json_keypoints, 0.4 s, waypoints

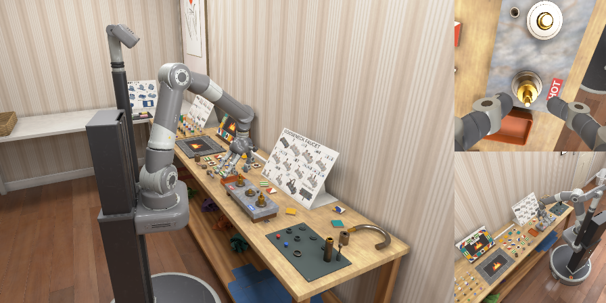R 436 246 147, -4 -2 -100, -88 -47 5, 38, tips 0 -32 176, 30 125 157, 0 29 178, -30 124 157. Base. Camera 159 -1099 822, 14 91 -39, 99 -16 -1
{"arm": {"points": [440.3, 249.1, 266.8, 461.3, 260.0, 145.6, 410.1, 232.6, 148.3], "thumb": [0.0, -32.0, 176.1], "index": [30.3, 124.8, 156.9], "middle": [0.0, 29.4, 177.8], "ring": [-30.3, 124.2, 157.1]}, "base": [0.0, 0.0, 0.000]}

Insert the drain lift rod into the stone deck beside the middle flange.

{"arm": {"points": [506.6, 114.6, 306.2, 526.2, 127.6, 185.0, 477.3, 96.1, 187.7], "thumb": [0.0, -31.9, 176.2], "index": [30.3, 124.0, 157.6], "middle": [0.0, 30.1, 178.3], "ring": [-30.3, 124.2, 156.8]}}
